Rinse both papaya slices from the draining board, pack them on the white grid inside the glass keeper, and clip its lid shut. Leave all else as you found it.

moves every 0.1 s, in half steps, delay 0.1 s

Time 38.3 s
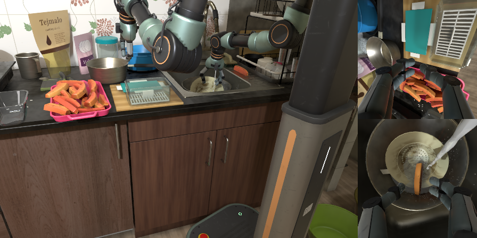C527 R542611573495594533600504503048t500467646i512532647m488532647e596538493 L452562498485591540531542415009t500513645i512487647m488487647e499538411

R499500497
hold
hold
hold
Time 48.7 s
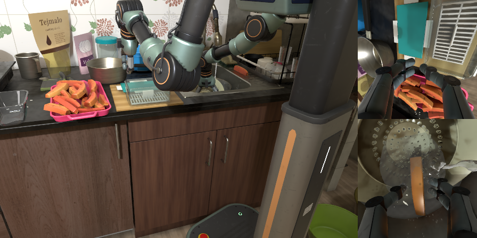C527 R541637576515597520599486493040t500471646i512528646m488528646e579537517 L452574498485591540531542415009t500513645i512487647m488487647e499551411

hold
hold
hold
hold
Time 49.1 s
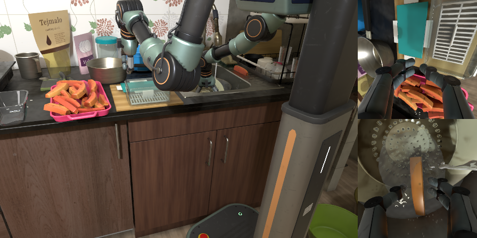C527 R541637576515597520599486492040t500471645i512528646m488528646e579537517 L452574498485591540531542415009t500513645i512487647m488487647e499551411

hold
hold
hold
hold
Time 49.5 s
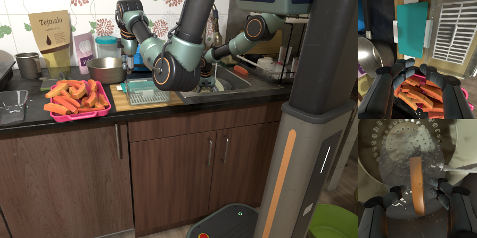C527 R541637576515597520599486492040t500471645i512528646m488528646e579537517 L452574498485591540531542415009t500513645i512487647m488487647e499551411

hold
Rt500504500i500496500m500495500
hold
Ri500496500
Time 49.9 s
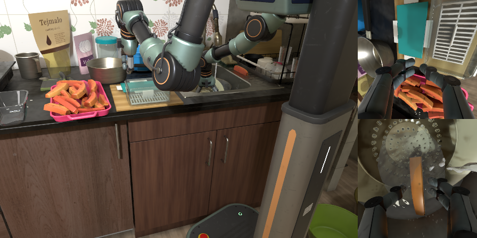C527 R541637576515597520599486492037t500473645i512527646m488526646e579537517 L452574498485591540531542415009t500513645i512487647m488487647e499551411

Rt500504500i500496500m500495500
Rt500504500i500496500m500495500
Rt500504500i500496500
Rt500504500i500496500m500495500
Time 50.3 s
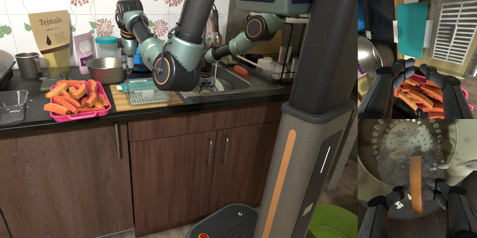C527 R541637576515597520599486493027t500478645i512522646m488520646e579537517 L452574498485591540531542415009t500513645i512487647m488487647e499551411

Rt500504500i500496500m500496500
Rt500504500i500496500m500495500
Rt500499500i500496500m500501500
Rt500502499i500498499m500497499
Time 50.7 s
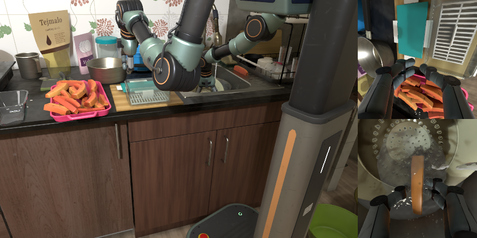C527 R541637576515597520599486493021t500480645i512519647m488518647e579537517 L452574498485591540531542415009t500513645i512487647m488487647e499551411

Rt500506498i500496498m500495498
Rt500510497i500494498m500492498
hold
hold
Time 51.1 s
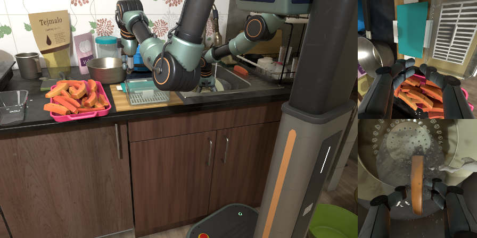C527 R541637576515597520599486493018t500482645i512517646m488516646e579537517 L452574498485591540531542415009t500513645i512487647m488487647e499551411

hold
hold
Rt500507498
hold
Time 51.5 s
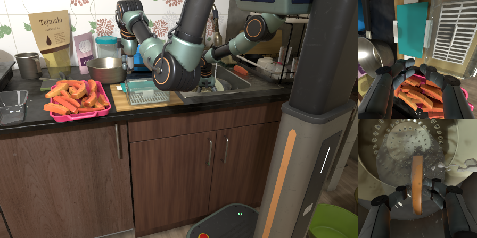C527 R541637576515597520599486493016t500483645i512517646m488515646e579537517 L452574498485591540531542415009t500513645i512487647m488487647e499551411

hold
hold
hold
hold
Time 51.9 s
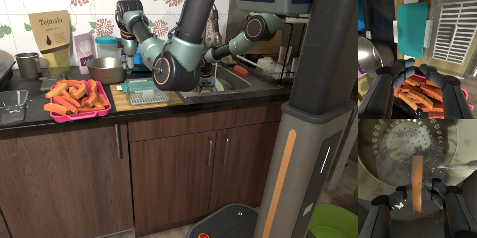C527 R541637576515597520599486493016t500483645i512517646m488515646e579537517 L452574498485591540531542415009t500513645i512487647m488487647e499551411

hold
hold
hold
hold
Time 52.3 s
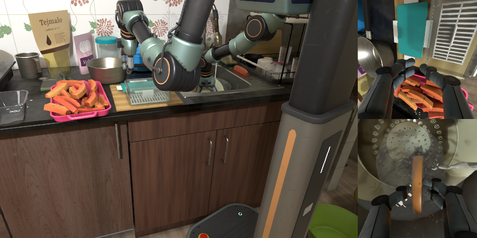C527 R541637576515597520599486493016t500483645i512517646m488515646e579537517 L452574498485591540531542415009t500513645i512487647m488487647e499551411

hold
hold
hold
hold
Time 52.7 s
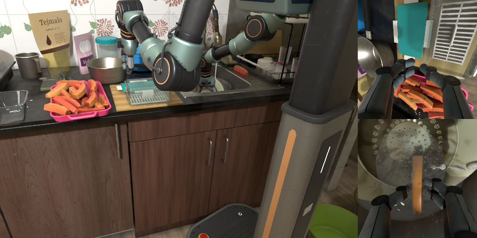C527 R541637576515597520599486493016t500483645i512517646m488515646e579537517 L452574498485591540531542415009t500513645i512487647m488487647e499551411

hold
hold
hold
hold
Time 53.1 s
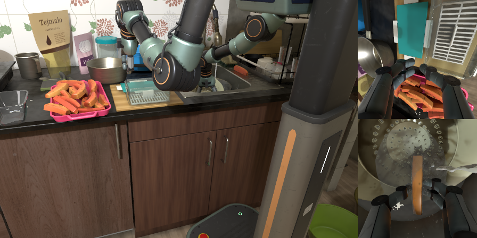C527 R541637576515597520599486493016t500483645i512517646m488515646e579537517 L452574498485591540531542415009t500513645i512487647m488487647e499551411

hold
hold
hold
R503492499e498492504 L501492498e499494502
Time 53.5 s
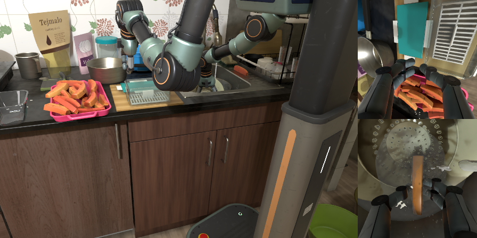C527 R541637576515597520599486493016t500483645i512517646m488515646e579537517 L452574498485591540531542415009t500513645i512487647m488487647e499551411

R503476499e498476504 L501476498e499478502
R503460499e499462502 L501460498e498462504
R502448496e501458498 L503450499e498456504
R502450496e501458498 L503450499e500456504
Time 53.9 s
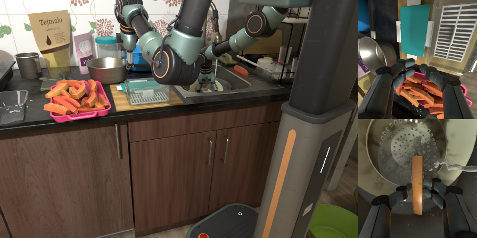C527 R541631577515597520599486492016t500483645i512517646m488515646e579533517 L452569498485591540531542415009t500513645i512487647m488487647e499547411

R502456496e496452507 L503458499e501458503
R503472499e494460511 L503474499e502470501
hold
R503498499
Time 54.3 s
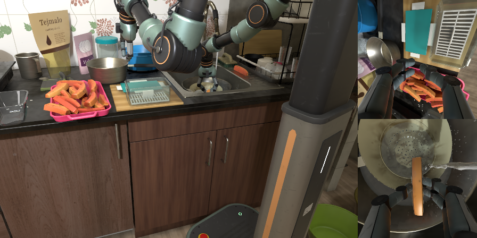C527 R541624576515597520599486493016t500483645i512516646m488515646e579525517 L452562498485591540531542415009t500513645i512487647m488487647e499538411

L501498498
hold
hold
hold
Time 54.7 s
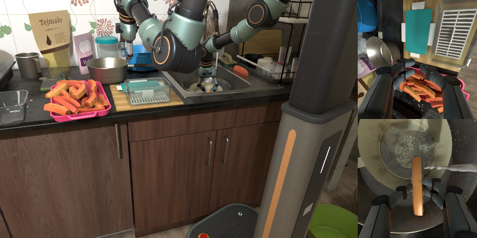C527 R541624576515597520599486493016t500483645i512516646m488515646e579524517 L452562498485591540531542415009t500513645i512487647m488487647e499538411

hold
hold
hold
hold
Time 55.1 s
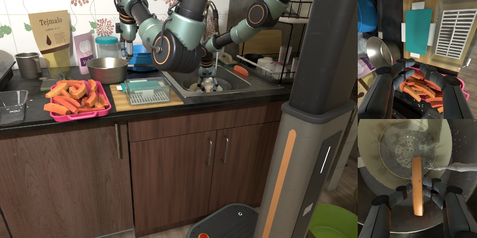C527 R541624576515597520599486493016t500483645i512516646m488515646e579524517 L452562498485591540531542415009t500513645i512487647m488487647e499538411

hold
hold
hold
hold
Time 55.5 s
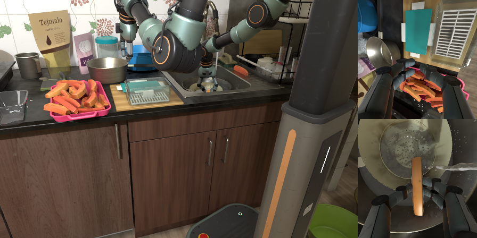C527 R541624576515597520599486493016t500483645i512516646m488515646e579524517 L452562498485591540531542415009t500513645i512487647m488487647e499538411

hold
hold
hold
hold
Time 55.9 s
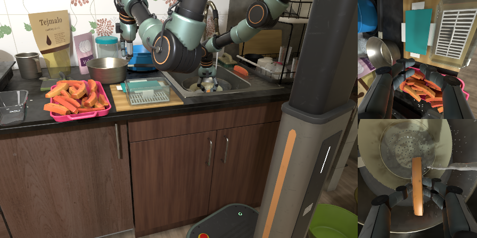C527 R541624576515597520599486493016t500483645i512516646m488515646e579524517 L452562498485591540531542415009t500513645i512487647m488487647e499538411

hold
hold
hold
hold
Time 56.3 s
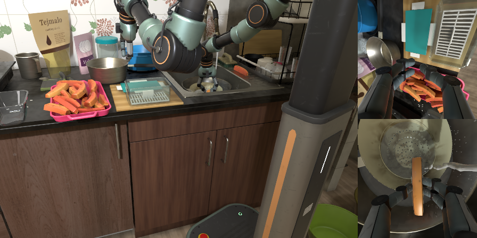C527 R541624576515597520599486493016t500483645i512516646m488515646e579524517 L452562498485591540531542415009t500513645i512487647m488487647e499538411

hold
hold
hold
hold
